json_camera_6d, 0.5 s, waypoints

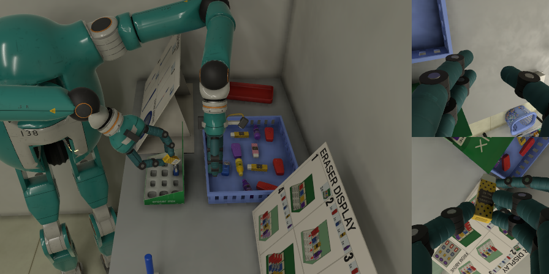R -104 48 941, 66 50 56, 53 -84 12, 15, tips 0 -14 145, 12 20 147, -12 17 146. L 24 76 992, 1 95 30, -3 30 -95, 26, tips 0 30 144, 12 -16 156, -12 -12 156. Base. Camera 862, 2 -76 -65
{"right": {"position": [-0.104, 0.048, 0.941], "rotation": [-0.527, -0.217, 0.822, 0.532, -0.838, 0.119], "gripper": 0.015, "thumb": [0.000, -0.014, 0.145], "index": [0.012, 0.020, 0.147], "middle": [-0.012, 0.017, 0.146]}, "left": {"position": [0.024, 0.076, 0.992], "rotation": [0.999, -0.004, -0.035, -0.032, 0.302, -0.953], "gripper": 0.026, "thumb": [0.000, 0.030, 0.144], "index": [0.012, -0.016, 0.156], "middle": [-0.012, -0.012, 0.156]}, "base": [0.000, 0.000, 0.000]}

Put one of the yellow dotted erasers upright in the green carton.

{"right": {"position": [-0.135, 0.032, 1.016], "rotation": [-0.704, 0.488, 0.516, 0.009, -0.721, 0.693], "gripper": 0.001, "thumb": [0.000, -0.008, 0.143], "index": [0.012, 0.020, 0.147], "middle": [-0.012, 0.009, 0.143]}, "left": {"position": [0.088, 0.089, 1.038], "rotation": [0.638, 0.310, -0.705, -0.750, 0.456, -0.479], "gripper": 0.025, "thumb": [0.000, 0.028, 0.143], "index": [0.012, -0.016, 0.156], "middle": [-0.012, -0.012, 0.156]}, "base": [0.000, 0.000, 0.000]}
